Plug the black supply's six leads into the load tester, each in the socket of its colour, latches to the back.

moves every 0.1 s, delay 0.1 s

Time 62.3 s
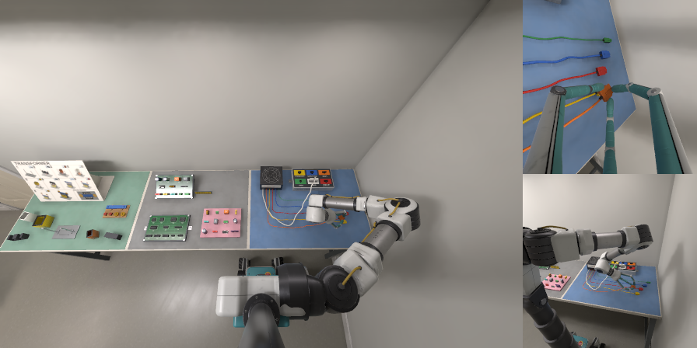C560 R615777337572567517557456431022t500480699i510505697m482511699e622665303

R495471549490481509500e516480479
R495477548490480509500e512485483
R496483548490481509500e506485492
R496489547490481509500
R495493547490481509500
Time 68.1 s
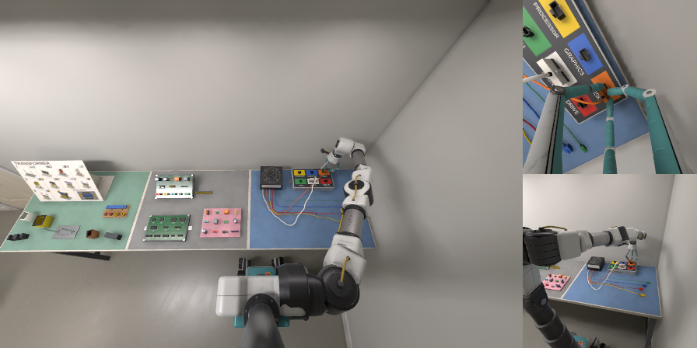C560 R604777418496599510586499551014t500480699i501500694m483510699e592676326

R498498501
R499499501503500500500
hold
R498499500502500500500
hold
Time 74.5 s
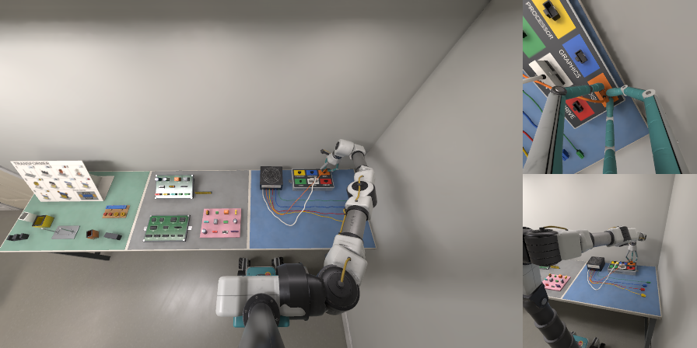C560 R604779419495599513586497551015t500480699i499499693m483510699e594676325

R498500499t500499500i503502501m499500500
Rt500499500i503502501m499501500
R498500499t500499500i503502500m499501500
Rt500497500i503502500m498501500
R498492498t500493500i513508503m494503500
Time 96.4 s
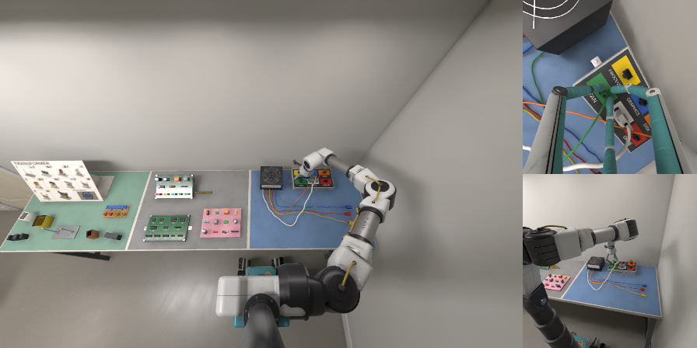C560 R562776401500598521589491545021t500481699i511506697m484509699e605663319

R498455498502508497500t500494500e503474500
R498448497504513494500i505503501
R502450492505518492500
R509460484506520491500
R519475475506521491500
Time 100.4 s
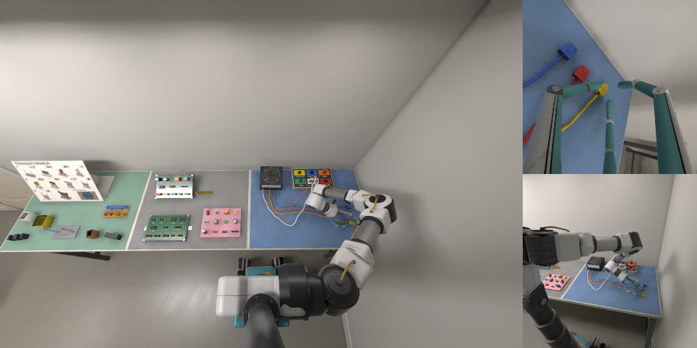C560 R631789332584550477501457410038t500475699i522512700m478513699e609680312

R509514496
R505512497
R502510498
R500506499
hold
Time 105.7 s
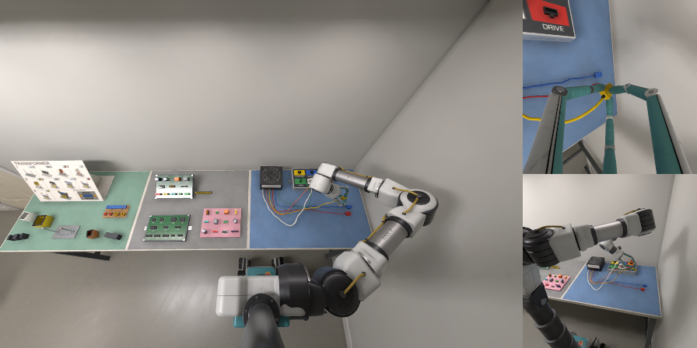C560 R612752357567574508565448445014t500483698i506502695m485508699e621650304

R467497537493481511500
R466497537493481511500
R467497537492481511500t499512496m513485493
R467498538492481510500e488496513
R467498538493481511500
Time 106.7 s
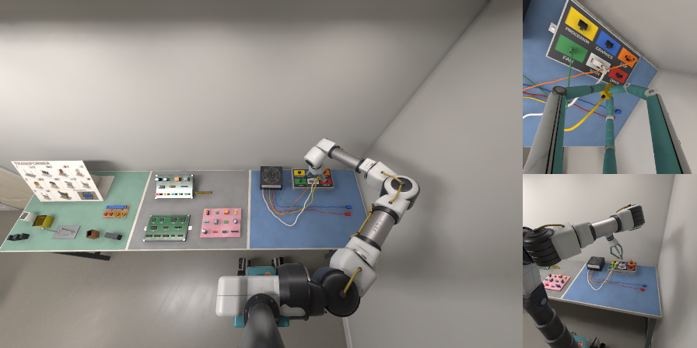C560 R582752391532593516594467501014t500482698i506502695m486508699e610649316

R467499538493481510500
R467501538493481510500
R469503536493482510500t499512496i499500500
R476512528494484509500
R484521520495486508500
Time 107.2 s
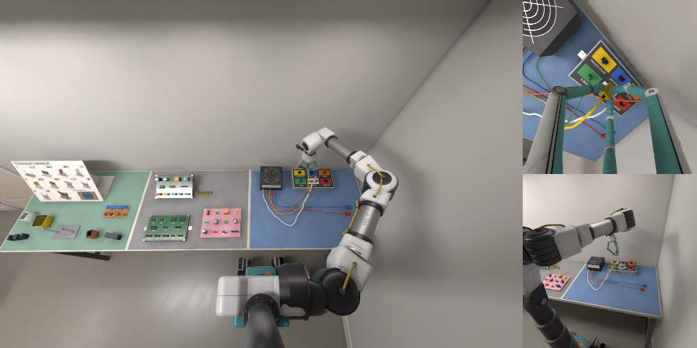C560 R566754409512599510593485533014t500483698i506502695m486508699e596657326

R492530512496489507500
R496534508497491506500
R499535505497492504500
R499534503498493503500
R499528501499495502500
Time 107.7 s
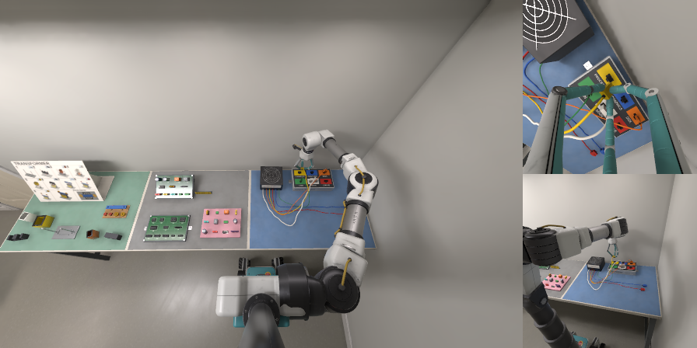C560 R562768414502600505588496547014t500483698i506502695m486508699e589668330

R499522500
R499512499
hold
hold
R499499498
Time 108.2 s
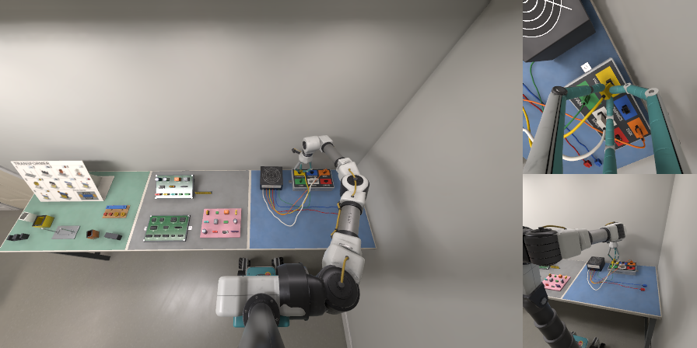C560 R562775414500600504586498550014t500483698i506502695m486508699e587672330

hold
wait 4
R498499498500501499500
R497500498499502498500
R497502498
R498504498
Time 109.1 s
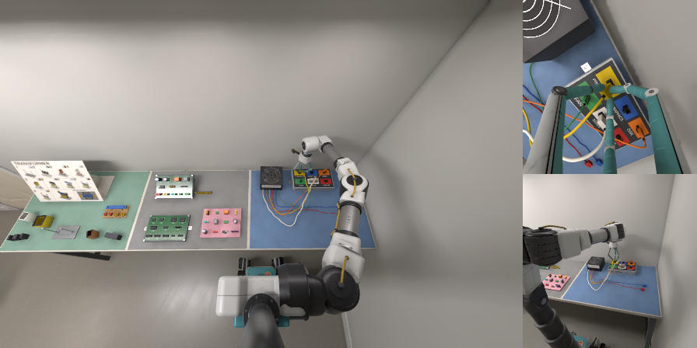C560 R562776414502600504587497549014t500483698i506502695m486508699e585672330

R500505498
R500504499500498500500
R499503501501497500500
R498502502502495500500
R498501503503494500500t499513497i498499500m515484493
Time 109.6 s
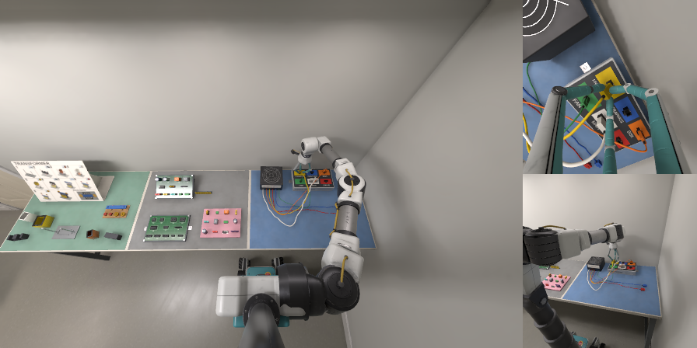C560 R562778415502600504586496551014t500483698i505502695m485508699e585674331

R499501505503494500500t499515496i496497499m517483492
R499501506504496500500t499516495i494496497m520482490
R499501506504497500500t499518494i494496497m521482490
R499501506505499500500t499516495i496497498m520483491
R499501506505501500500t499516495
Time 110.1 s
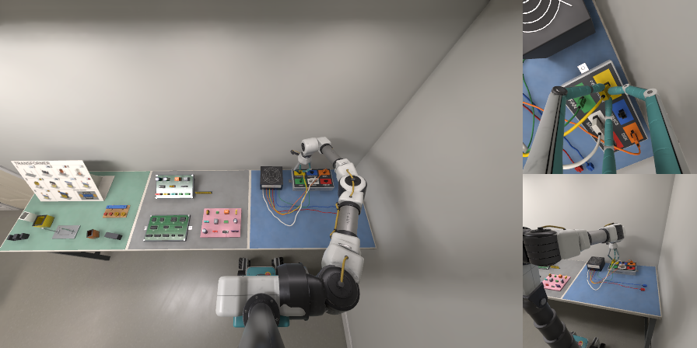C560 R562778417501600509583494556013t500482699i503501694m484506699e586674331

R499501505505503500500
R499501505504504500500
R499500502503503500500
hold
hold
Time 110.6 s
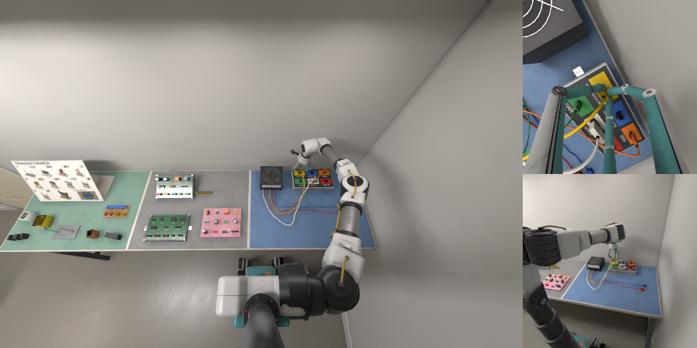C560 R562778419502599513585492553011t500482698i502500694m485507699e587673330

Rt499516495i497498499m520483491
hold
hold
R500501500501501500500
R500503499501503500500t499516495i496498498m520484491
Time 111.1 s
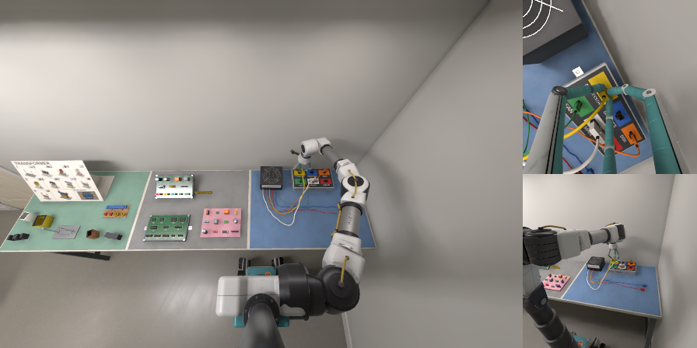C560 R562778419502599513585492552011t500483698i502500694m485507699e588673330

R501505499501504500500
R501506499500505500500
Rt499515496i496497498m520483491
hold
hold
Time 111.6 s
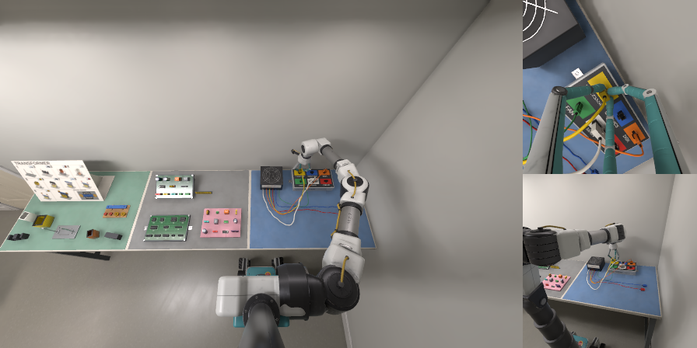C560 R562778419502599513588492548011t500483698i502500694m486508699e588674330

R501507499
R501510499501499499500
Rt499515495i495497497
R501508498
Rt499515496i494496497m518483492
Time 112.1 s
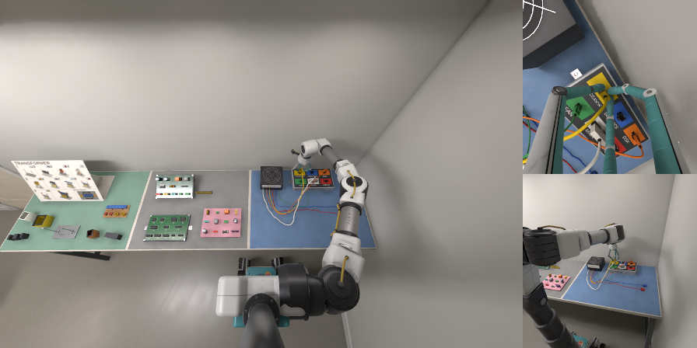C560 R563779420502599514587491548011t500483698i503500694m487509698e588674330

hold
hold
R502509496
R502511495500501500500
R502512495t499514496i493496496m517482492
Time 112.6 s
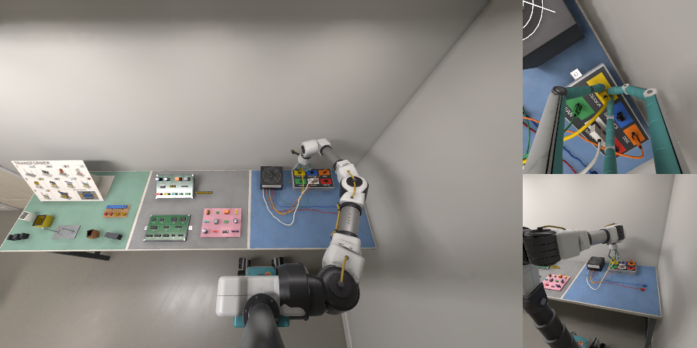C560 R563779420502599514587491548011t500483698i503500694m487509698e588674330

hold
R503510496499500499500t500516495i491497497m519487492
hold
hold
hold
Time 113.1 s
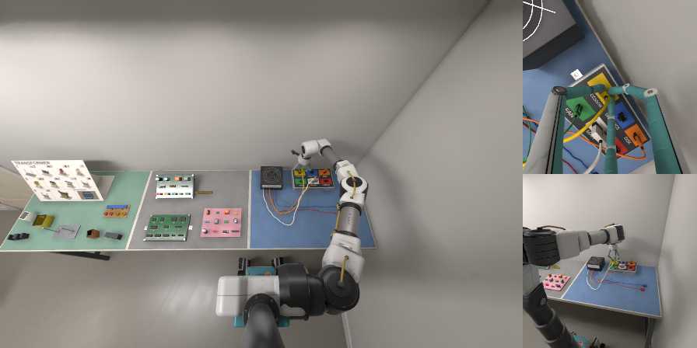C560 R563780419501599514588492547011t500484698i503501694m489511698e588675331

R501504497t500511497i493496498m514489495
R499500498t500504499i498499499m505496499
R498499499t500499500i501500500m499500500
R499499498t500499500i501501500m499500500
R499495497500499500500t500498500i502501500m499500500
R500490497500498501500t500498500i502501500m499501500
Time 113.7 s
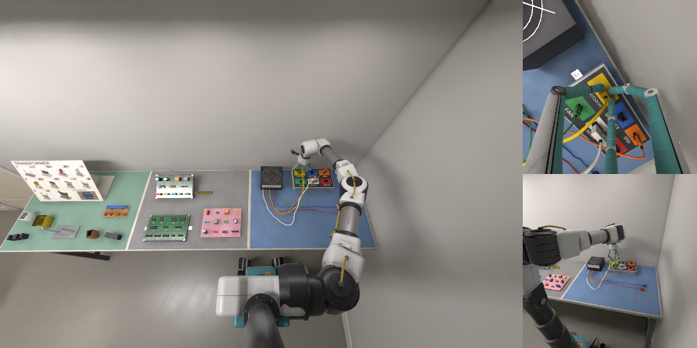C560 R562780418502599513588492547014t500482698i504502695m487512698e588674329

R500485497t500497500i503502500m497501500
R500484497499498501500
R499483497499498501500m499501500
R499485497499498501500t500499502i506504505m499497501
R499489497t500505502i504503505m504494501
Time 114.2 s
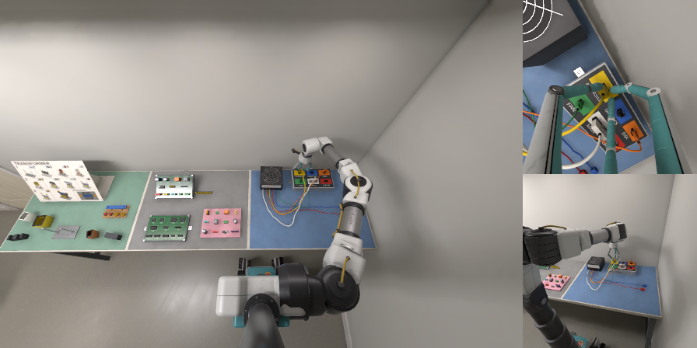C560 R562775418500599513587493549021t500478698i507504695m484513698e589672329

R499494496t500509501m501496501
Rt500505500i499500501m503497501
R499498497t500502499i498499499m502499499
R499499497t500505498i492496497m508495497
R499499496t500502500i499500500m502499500
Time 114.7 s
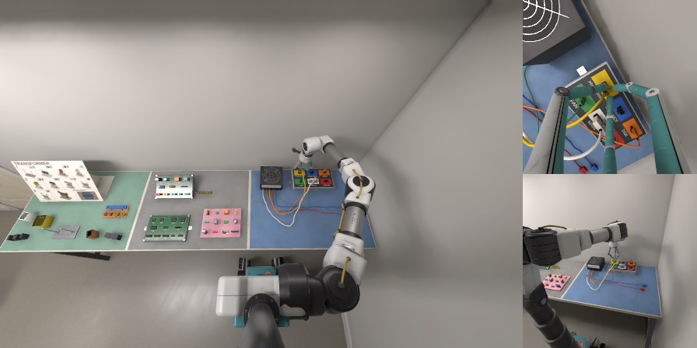C560 R562773417500599512586494550015t500485699i510506699m488507699e591670328

Rt500501500i498499500m502499500
R499499496t500504499i495497498m506496498
Rt500500501i503501501m499500501
R499498498t500499501
Rm496503502
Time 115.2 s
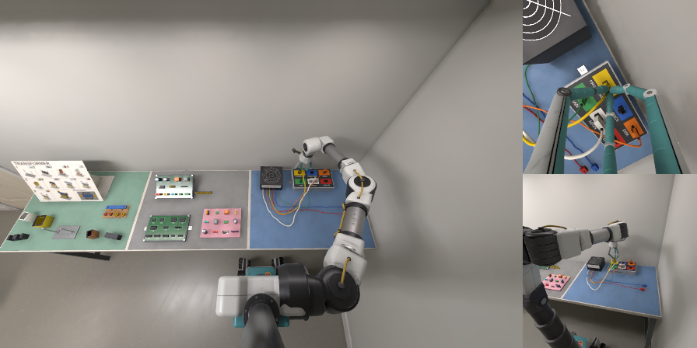C560 R562773416500599512586494550006t500489699i507504698m492504698e592670328

hold
hold
R499500498
R499502498
R499504498
R499504499
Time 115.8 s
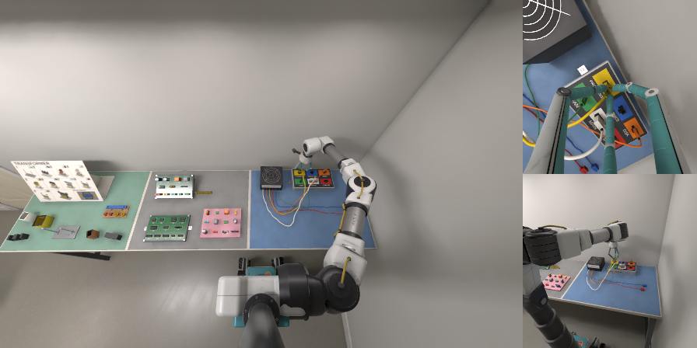C560 R562773416500599512586494550012t500487700i511506700m490506700e592670328

R499505500
R499507501
R499510501
R500512500m499500501
R500512499
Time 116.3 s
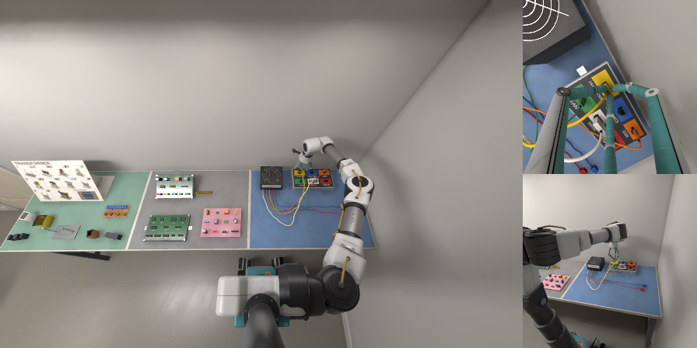C560 R562774418499599512586494550012t500488699i511506700m490507699e591672329

R501512498
hold
Rt500499501
Rm497500502
hold
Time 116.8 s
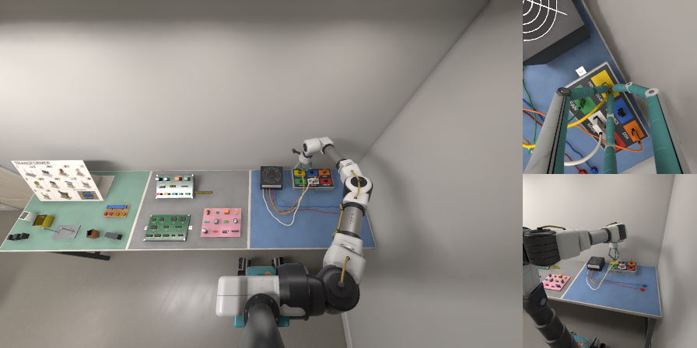C560 R563775418499599512586494550011t500489699i511506700m491506699e590672330

R500504498t500497502
R499498498m496500502
R499496499t500490502i505503500m490503502
R499496499t500484501i509505500m485506502
R499496499t500484500m485507501
Rt500496499m496503499
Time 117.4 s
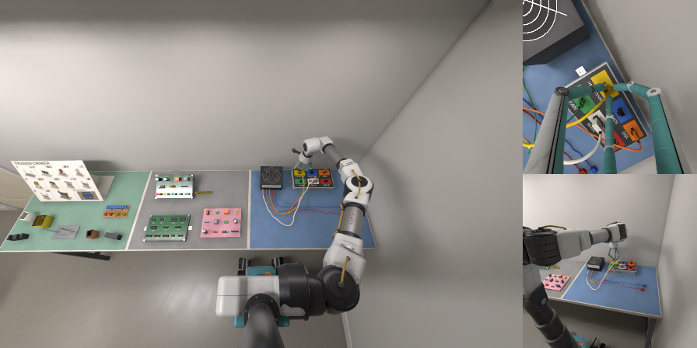C560 R562775417499599512586494550026t500479701i515509700m482509701e590672328

R499497500t500503499m503500499
Rm505499499
R498498501
Rt500501500
R498501500
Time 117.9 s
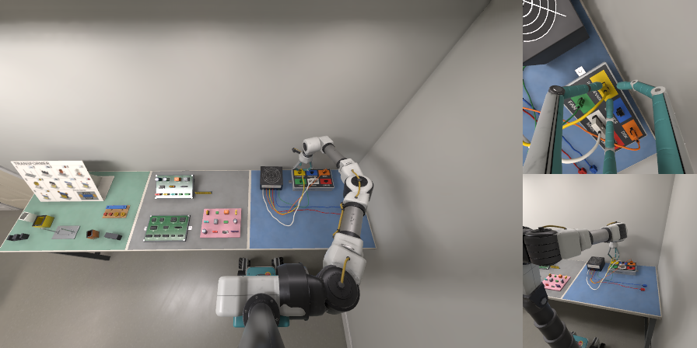C560 R562774418500599512586494550034t500476699i520511700m480511700e590672329

R499505499
R499509499
R499510499
R499508498t500505500i495497500m505497500
R499505497
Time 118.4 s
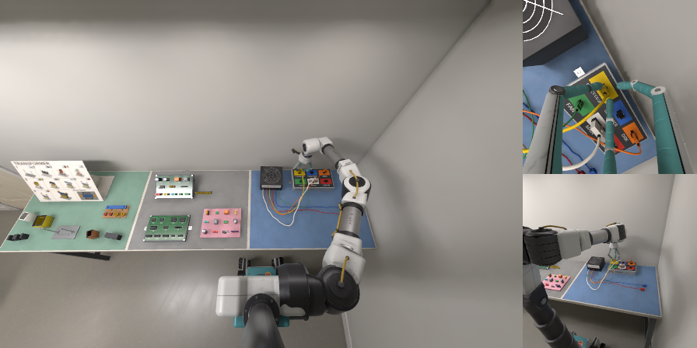C560 R562778418499599512586494550033t500477699i520511700m480511700e588674329

Rt500505500i495497500m505497500
Rt500501500i499500500m501499500
R500499497t500505499i494497498m506496498
Rt500509496i489494495m512492495
Rt500513496i485491494m516490494
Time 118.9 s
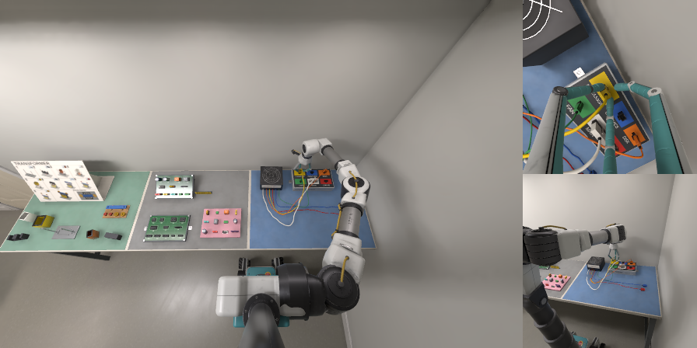C560 R562779417499599512586494550020t500482700i512507699m485510700e589674329

Ri490494496m514489494
Rt500511497
R500498499500500499500i497498499
Rm512488495
hold
hold
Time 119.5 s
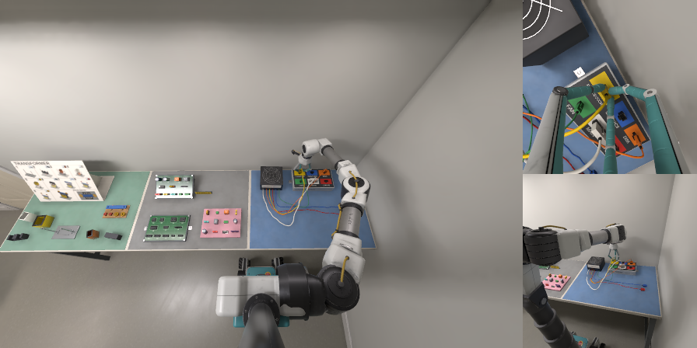C560 R562779417500599512586494550012t500483699i503502695m487510699e588674329

R500497499
R500496499m512487494
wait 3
R499497499t500506498i498500499m506493497
R499498500t500501500i499500500m500500501
R499499501t500499500i501500500m499501500
Rt500499500i502501500m499501500
R499499501t500498499i503502500m499501499
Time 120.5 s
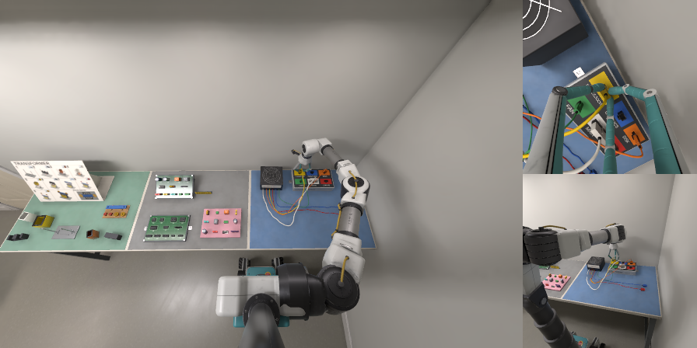C560 R562778418500599512586494550014t500481699i503502695m485510700e588674329

R498497501t500498499i503502500m498501499
R498487500t500494500i512507502m495502500
R498475499t500496501i511506503m497501501
R499464498501502499500t500494501i514508503m494503501e509478500
R499458497502505498500t500498500i509505502
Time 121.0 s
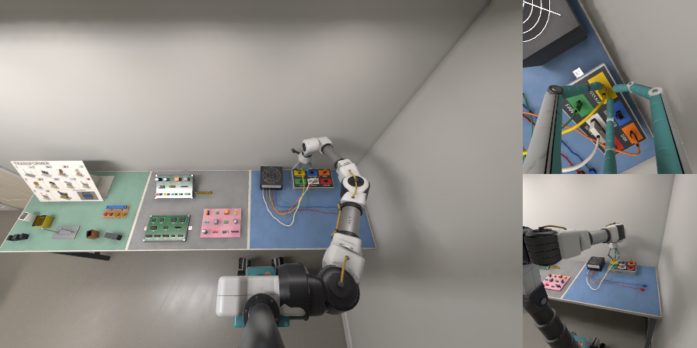C560 R562776418500599512586494550030t500475699i514508697m481512699e588673329

R499451496504510496500i506504501
R500447494505515495500i503502501
R509455484507519493500
R518470474507520492500
R528486463507520492500
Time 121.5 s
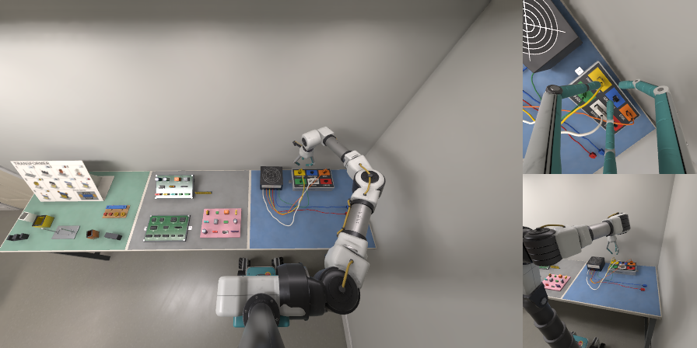C560 R563756417508598518592486535041t500473699i523513699m477514700e595658327

R533495457507521492500
R536500454508521492500
R536502453508521492500
R536502452507520492500e526492476
R535503452507521492500e523492477
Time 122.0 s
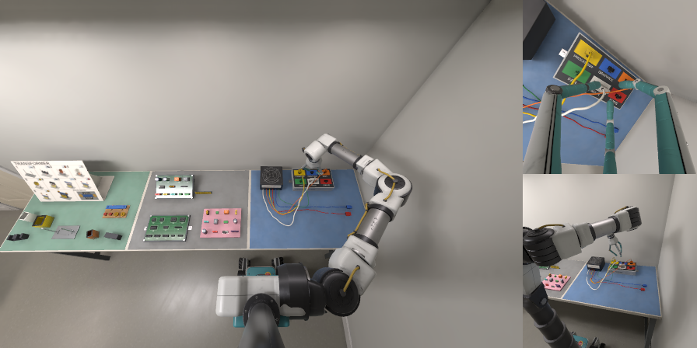C560 R580753399528593524596471501042t500473699i523513700m477514700e611650315

R535502453507521492500
R535503453507521492500
R536502454507521492500
R536503454507520492500
R536502454507520492500
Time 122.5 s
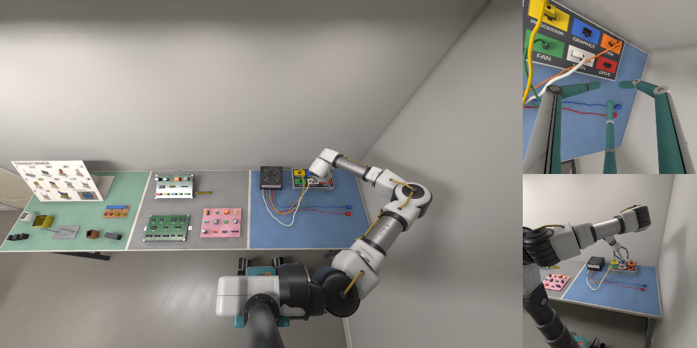C560 R595754381544587523589463472042t500473699i523513700m477514700e618648307

R535503454507521492500
R535504454508521492500
R534507456508521492500
R530513460507520492500
R526521466507520492500e501513499
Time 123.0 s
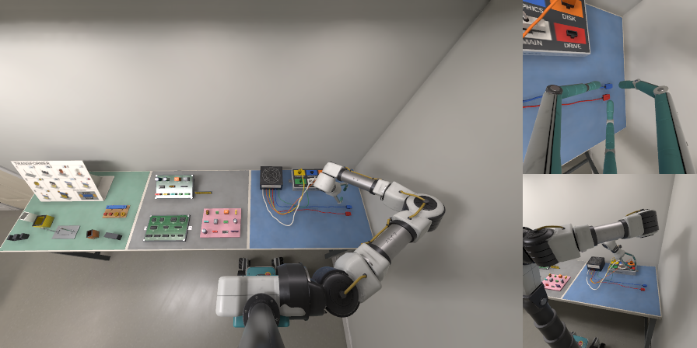C560 R612756361559579517571459443042t500473699i523513700m477514700e625651298

R519532473507519492500e493517511
R515540479507518492500
R510548484506517493500
R508549487506517493500
R506545489505514494500
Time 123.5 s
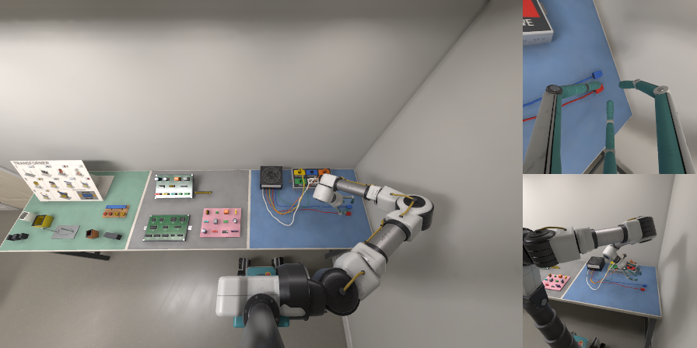C560 R622769350571570507547460422042t500473699i523513700m477514700e622658302

R504537491505512495500
R502523494
hold
hold
hold
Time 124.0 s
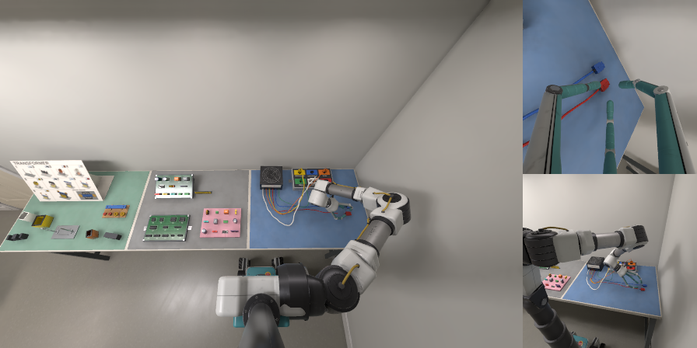C560 R625783346576565499532462413042t500473699i523513700m477514700e616669309

hold
R506505499500501497500
R513512500500501494500
R517518500500502493500
R516518500500501494500
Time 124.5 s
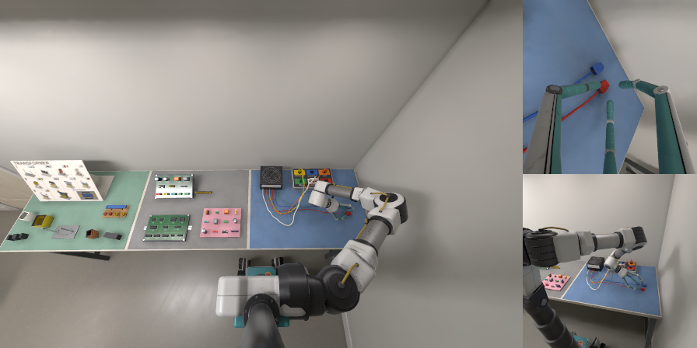C560 R628786346578562498529461413042t500473699i523513700m477514700e615670310

R512516499
R509514498
R505512499
R503510499
hold
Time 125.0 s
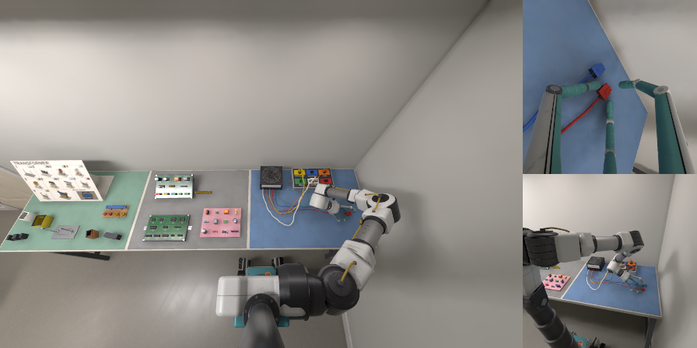C560 R633793346581559498527459413042t500473699i523513700m477514700e611677311

hold
Rm499499500
Rt500498501
hold
Rt500497501
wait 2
R499501498t500504501i495497500m505496500
R499502498t500510501i490494500m510494500
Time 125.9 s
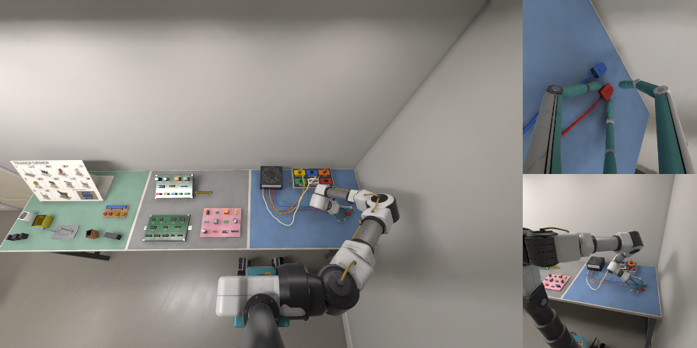C560 R633793346581559498527460413040t500474699i523513700m477514700e612677311

Rt500512500i489494500m511494500
R499501498t500504498i494496498m506496498
Rt500509496i489494495m514489493
Rt500515493i482490491m523482488
Rt500517494i483490492
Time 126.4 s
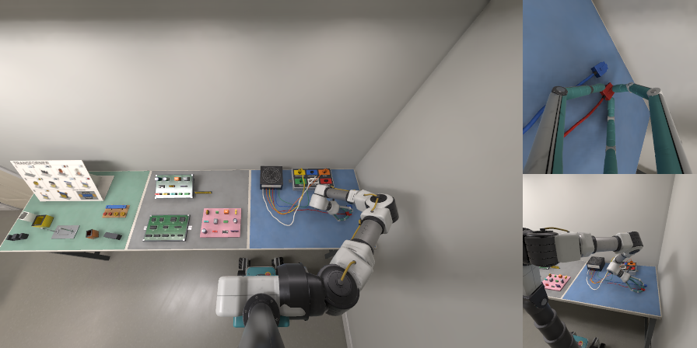C560 R633794346581559498527460413014t500483698i505503695m487513698e611678312

Rt500516495i492496497m516481492
Rt500512497i496498499m512483494
Ri497498500m512482494
Rm512481494
R499498499t500514496i496498499m513480493
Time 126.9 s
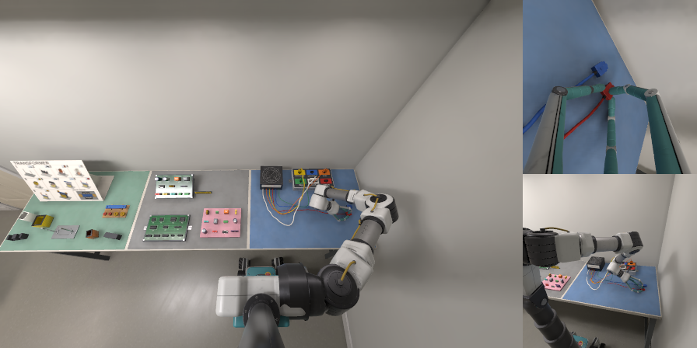C560 R633794346581559498527460413014t500483698i504503695m486512699e611678312

R499496499t500516495i494496497m516479491
R499493499t500514496i497498499m514480493
R499488499t500513496i499499499m513481493
R499483499i499500500m513480493
R499479499
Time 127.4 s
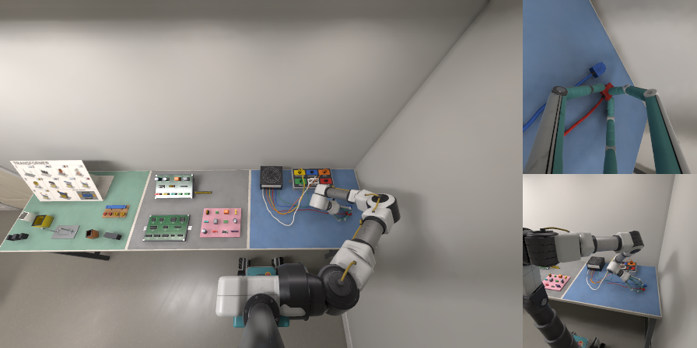C560 R633792346581559498527459413014t500482699i503502695m485511699e612677311

R499478499
R499483499
R499490499
hold
hold
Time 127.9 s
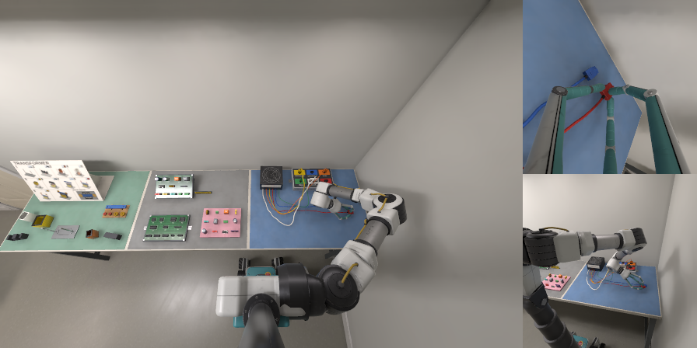C560 R633786346581559498527460413014t500482699i503502695m484510699e614672309

hold
R497492504498497502500e501492500
R494485509496493504500t500514496i500501500
R491477516493489507500
R490473519491486509500
R489469522490484510500t500515495i497497498m515482492
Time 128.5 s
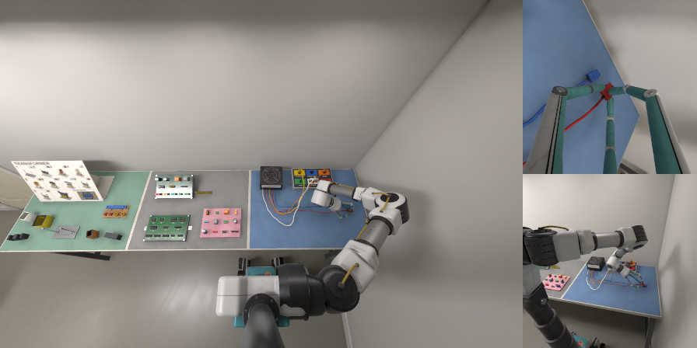C560 R631782350577563501537457418014t500482699i503503695m484510699e617667308

R488468523490483511500t500510498i503500501m511488496
R488469523490483511500i504502501m511486495e517481481
R489471524490483511500t500512497i501501501m513484494e516488480
R490476524490483511500t500511497m511486495
R492479524490483510500t500510497i500499500m510487495
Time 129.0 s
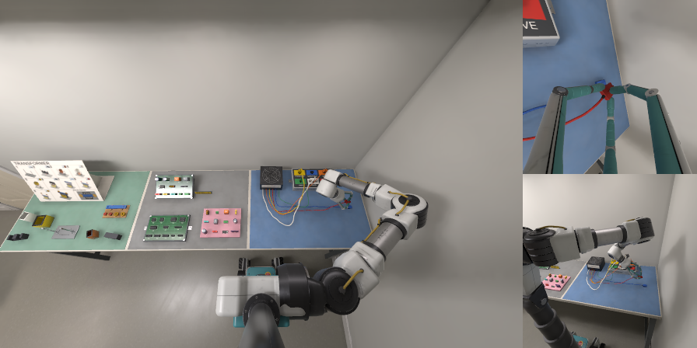C560 R625771361565576508563454437016t500482699i505503696m485511699e623658301

R493484523490483510500i501500500
R494488522490483510500
R495492521490483511500
R495496521490483511500
R496497522490483511500
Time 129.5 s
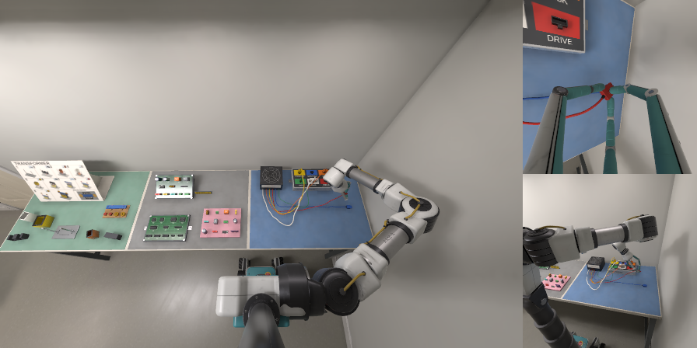C560 R622766371550586510582457463016t500482699i505503696m485511699e625655299

R496498522490482511500
R496498522490482511500
R496498522490482511500
R496498521490483511500
R495498521490483511500
